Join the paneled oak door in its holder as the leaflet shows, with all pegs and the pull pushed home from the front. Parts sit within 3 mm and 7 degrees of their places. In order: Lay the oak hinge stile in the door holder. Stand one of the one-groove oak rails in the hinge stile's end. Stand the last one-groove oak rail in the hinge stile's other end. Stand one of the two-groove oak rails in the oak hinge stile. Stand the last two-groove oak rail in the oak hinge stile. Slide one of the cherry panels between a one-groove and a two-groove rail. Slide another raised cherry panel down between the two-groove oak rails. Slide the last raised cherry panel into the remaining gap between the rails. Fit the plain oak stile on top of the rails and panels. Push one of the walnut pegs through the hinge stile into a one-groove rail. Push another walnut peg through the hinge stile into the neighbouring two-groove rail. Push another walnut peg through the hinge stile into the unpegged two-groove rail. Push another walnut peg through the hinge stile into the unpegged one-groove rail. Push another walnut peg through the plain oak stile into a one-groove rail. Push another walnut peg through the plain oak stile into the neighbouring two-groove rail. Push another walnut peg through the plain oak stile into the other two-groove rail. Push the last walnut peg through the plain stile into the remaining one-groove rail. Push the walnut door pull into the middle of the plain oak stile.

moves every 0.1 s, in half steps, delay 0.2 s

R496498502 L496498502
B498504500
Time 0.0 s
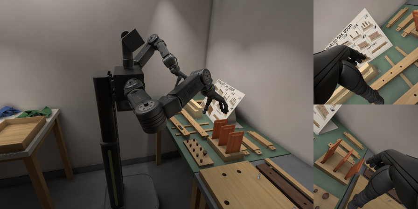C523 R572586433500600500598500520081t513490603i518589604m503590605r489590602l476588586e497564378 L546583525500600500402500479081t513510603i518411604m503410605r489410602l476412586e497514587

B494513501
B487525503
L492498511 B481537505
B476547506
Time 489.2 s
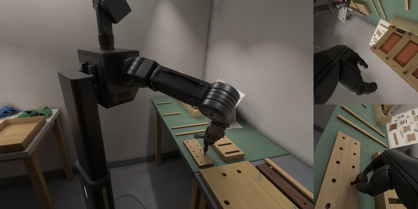C523 R568642435500600500520500598010t513524604i513557605m505538552r492535548l482535543e546545362 L493576605591501541459482590022t512485604i513437605m506464562r492466555l483468550e397535561

R498414499
R496422499
R496444499
R497468500
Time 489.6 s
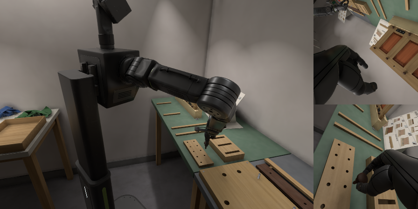C523 R568630434500600500520500598010t513524604i513557605m505538552r492535547l482535543e543538358 L493576605591501541459482590022t512485604i513437605m506464562r492466555l483468550e397535561

hold
hold
hold
hold
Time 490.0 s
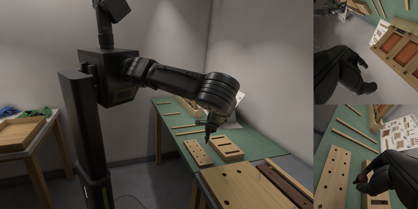C523 R568625435500600500520500598010t513524604i513557605m505538552r492535547l482535543e542537356 L493576605591501541459482590022t512485604i513437605m506464562r492466555l483468550e397535561

B500500501
B501501508
B502503521
B504505536
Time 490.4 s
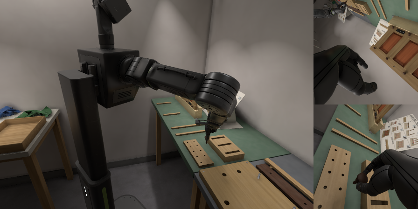C523 R568625435500600500519500598010t513524604i513557605m505538552r492535547l482535543e543537357 L492576605591501542459482590022t512485604i513437605m506464562r492466555l483468550e396535560

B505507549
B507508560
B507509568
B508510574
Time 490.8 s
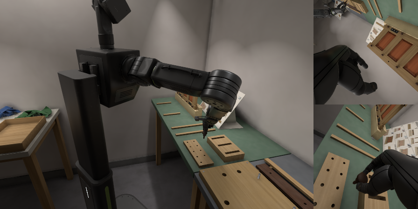C523 R567625453500600500508500600010t513524604i513557605m505538552r492535547l482535543e552537376 L472576613586501552449482584022t512485604i513437605m506464562r492466555l483468550e380535557

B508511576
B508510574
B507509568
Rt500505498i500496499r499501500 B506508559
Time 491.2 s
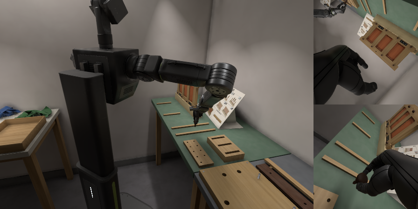C523 R558625490500600500484500599000t513532603i514548603m505538552r492535547l482535543e561537407 L427576623571501571430482570022t512485604i513437605m506464562r492466555l483468550e354535547

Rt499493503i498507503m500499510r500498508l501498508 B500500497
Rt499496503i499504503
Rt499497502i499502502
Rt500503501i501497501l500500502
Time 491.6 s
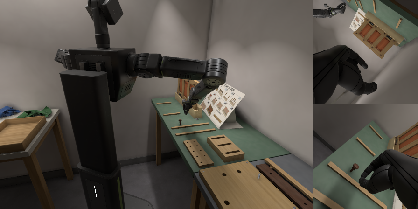C523 R553624498501600499479501598000t513533603i513549604m506537557r492534551l482533546e562536413 L416577625567501574427483567022t512485604i513437605m506464562r492466555l483468550e349535545

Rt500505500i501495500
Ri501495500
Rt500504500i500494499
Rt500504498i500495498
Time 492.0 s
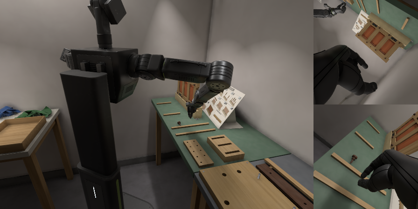C523 R556625495500600500480500598000t513534605i514547606m505537562r492533555l482533550e562537414 L420575623567501574428482567022t512484604i513437605m506464562r492466555l483468550e349535545

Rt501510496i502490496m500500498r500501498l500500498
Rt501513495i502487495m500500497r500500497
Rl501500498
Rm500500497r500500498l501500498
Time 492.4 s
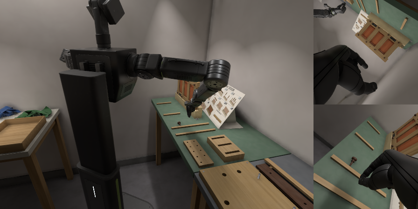C523 R555625496500600500480500598000t513536604i514544605m505537561r492534554l482533549e562537413 L419576623567501574427482567022t512484604i513437605m506464562r492466555l483468550e349535545

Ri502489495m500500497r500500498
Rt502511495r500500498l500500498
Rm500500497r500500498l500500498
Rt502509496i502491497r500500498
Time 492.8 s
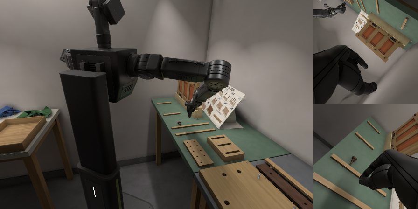C523 R556625496500600500480500598000t512536604i514543605m505537557r492534551l483533547e562537414 L419576623567501574428482567022t512484604i513437605m506464562r492466555l483468550e349535545

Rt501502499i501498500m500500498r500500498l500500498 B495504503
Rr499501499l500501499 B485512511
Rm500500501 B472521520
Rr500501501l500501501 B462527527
